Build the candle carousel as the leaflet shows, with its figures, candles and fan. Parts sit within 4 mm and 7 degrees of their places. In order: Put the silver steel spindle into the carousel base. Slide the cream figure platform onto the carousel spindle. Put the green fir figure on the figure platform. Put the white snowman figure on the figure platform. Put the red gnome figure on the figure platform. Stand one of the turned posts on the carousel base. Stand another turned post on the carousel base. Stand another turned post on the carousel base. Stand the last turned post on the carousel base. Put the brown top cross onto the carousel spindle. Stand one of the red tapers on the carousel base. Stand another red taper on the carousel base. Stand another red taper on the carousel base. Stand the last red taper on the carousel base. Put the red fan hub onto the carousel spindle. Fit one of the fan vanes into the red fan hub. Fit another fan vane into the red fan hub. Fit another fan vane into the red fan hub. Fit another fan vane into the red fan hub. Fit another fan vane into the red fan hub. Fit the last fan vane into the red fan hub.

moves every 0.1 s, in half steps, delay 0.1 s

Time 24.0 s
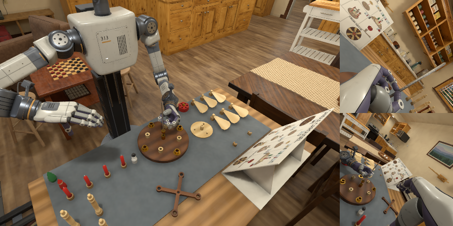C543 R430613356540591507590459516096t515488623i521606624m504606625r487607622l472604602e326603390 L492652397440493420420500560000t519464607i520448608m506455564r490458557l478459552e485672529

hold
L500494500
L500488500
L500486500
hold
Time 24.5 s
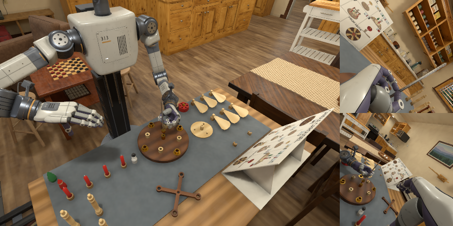C543 R431613356540591507590459516096t515488623i521606624m504606625r487607622l472604602e326603390 L492651397440494420420500560000t519464607i520448608m506455564r490458557l478459552e484672528

hold
hold
L500498500494500501500
L500498500491500504500
L502498500489500504500
L502500502491500504500
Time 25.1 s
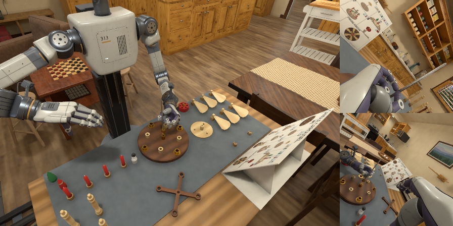C543 R430613356540591507590459516096t515488623i521606624m504606625r487607622l472604602e326603390 L492650397440490421420501560000t519464607i520448608m506455564r490458557l478459552e488671529

L505502503
L502502502498500500500t499496498i500504498
hold
hold
hold
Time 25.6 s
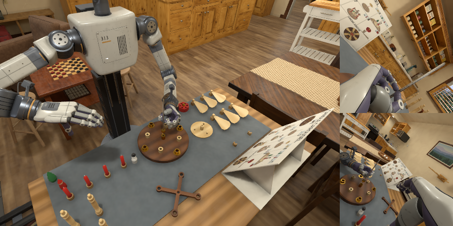C543 R431613356540591507590459516096t515488623i521606624m504606625r487607622l472604602e326603390 L493650397440485421420503560000t519464607i519448608m506455564r490458557l478459552e499668530

L498500500498500500500
L498504500496500499500
L500506500
L502506500
L500512498
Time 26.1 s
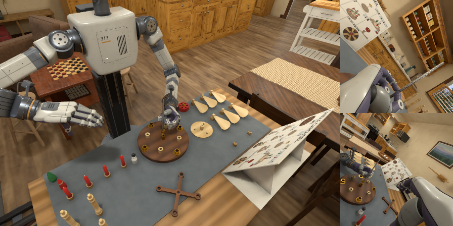C543 R431613356540591507590459516096t515488623i521606624m504606625r487607622l472604602e326603390 L493651397440484422420504560000t518464607i519448608m506455564r490458557l478459552e505665530

L498514500
L500510500
hold
hold
hold
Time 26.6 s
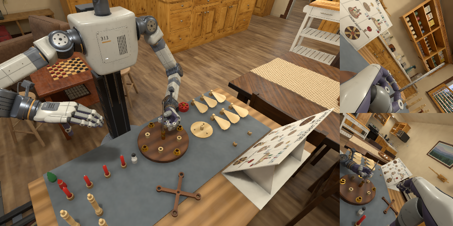C543 R431613356540591507590459516096t515488623i521606624m504606625r487607622l472604602e326603390 L493653397440484422420504560000t518464607i519448608m506455564r490458557l478459552e508663530

L500508500
L500516502
L500520502498500500500
L500520502
L500512500
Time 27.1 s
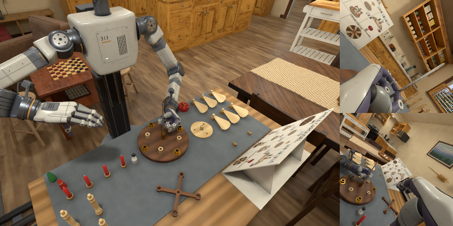C543 R431613356540591507590459516096t515488623i521606624m504606625r487607622l472604602e326603390 L493656397440484422420504560000t518464607i519448608m506455564r490458557l478459552e511662530

hold
hold
hold
Lt499497498i500503498
Lt500499499i500501499
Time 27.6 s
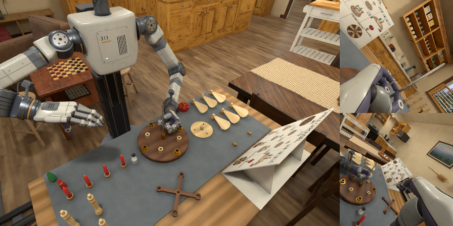C543 R430613356540591507590459516096t515488623i521606624m504606625r487607622l472604602e326603390 L493657397440483422420505560000t518464607i519448608m506455564r490458557l478459552e512661529

L500502500t500501500i500499500
Lt500503500i500497500
Lt500506500i500495500
Lt500507501i499490500m500500502r500501504l500500502
Lt500503500m500501507l501503503
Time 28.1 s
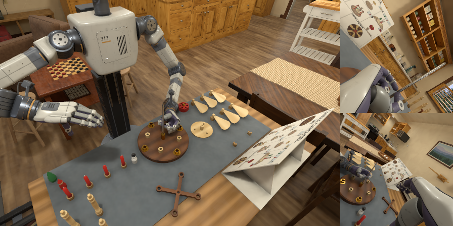C543 R431613356540591507590459516096t515488623i521606624m504606625r487607622l472604602e326603390 L493657397440484422420504560001t518466607i519445608m506455564r490458557l478459552e512661529

Lt499500499m500502508l501502504
L500496500m500501507r500502504l500501502
L500476500l500500502
L502456500t499506500i499494500r500501503l500500502
L505454503505500497500t500507501r500500502
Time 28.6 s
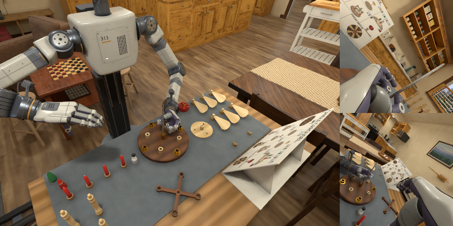C543 R431613356540591507590459516096t515488623i521606624m504606625r487607622l472604602e326603390 L493655397440484422420505560007t517469606i518437608m507457573r490460563l478461556e511662529

L513464505509500492500t500506500i499495500l500500502
L528486515516500487500t500502500r500499502
L541506520523498483500l501500502
L550518523529498480500
L551518522531498479500
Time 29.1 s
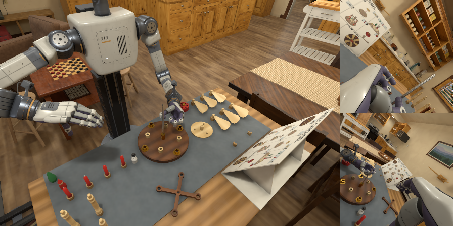C543 R430613356540591507590459516096t515488623i521606624m504606625r487607622l472604602e326603390 L498649399439498421421505561017t517476606i517431608m506457574r490460566l478461559e488671530

L553518522532498477500
L551516522532498477500
L549516521532500477500
L547516521531500479500
L549518521531498479500
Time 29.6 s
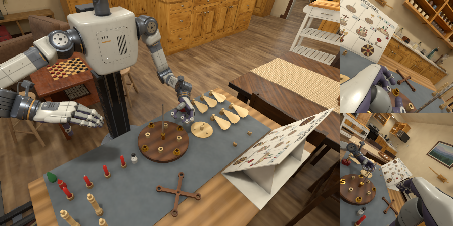C543 R430613356540591507590459516096t515488623i521606624m504606625r487607622l472604602e326603390 L511655405443532424421504561017t517475606i517431608m506457574r490459567l479461560e494670531

L549518521530498478500
L549516519532500477500
L549516519532500479500
L547518519532500479500
L547520519530500478500
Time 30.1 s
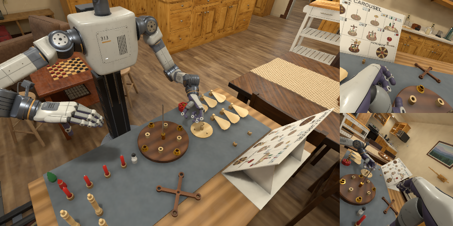C543 R430613356540591507590459516096t515488623i521606624m504606625r487607622l472604602e326603390 L525661411453562437421502561017t517475606i517431608m506457574r490459567l479461560e506664530

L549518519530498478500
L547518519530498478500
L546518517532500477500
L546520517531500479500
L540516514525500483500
